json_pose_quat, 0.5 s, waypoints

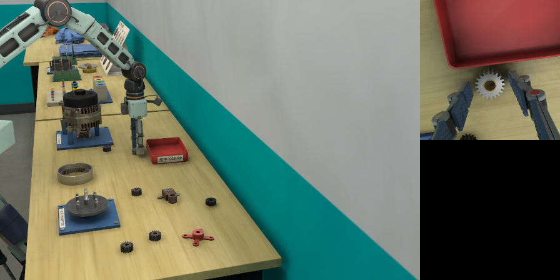R 449 386 809, 1 0 -100, 48 -88 1, 58. Base. Camera 921 -1327 1486, -11 93 -35, 99 12 1
{"arm": {"position": [0.449, 0.386, 0.809], "rotation": [0.003, 0.968, 0.249, 0.002], "gripper": 0.058}, "base": [0.000, 0.000, 0.000]}

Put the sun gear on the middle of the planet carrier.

{"arm": {"position": [0.449, 0.387, 0.803], "rotation": [0.003, 0.967, 0.253, 0.003], "gripper": 0.030}}
